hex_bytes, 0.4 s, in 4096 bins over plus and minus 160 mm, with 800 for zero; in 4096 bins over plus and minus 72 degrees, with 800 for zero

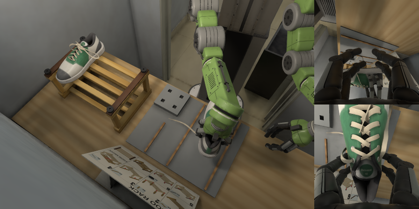R 181 824 324, 4 99 11, 94 1 -35, 71, tips 19 -47 147, 18 40 146, -18 41 146, -18 -44 146. L 409 849 313, -56 82 10, -18 0 -98, 23, tips 18 19 146, 18 -19 146, -18 -8 147, -18 31 147. Base. Camera 1024, -4 87 49, 100 4 0

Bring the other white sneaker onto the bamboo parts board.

8067FA8018018098008E38008008008008008008008008008008008007FB7FE801800800800D1F8008008008008008008008008008008008009A6B836F6
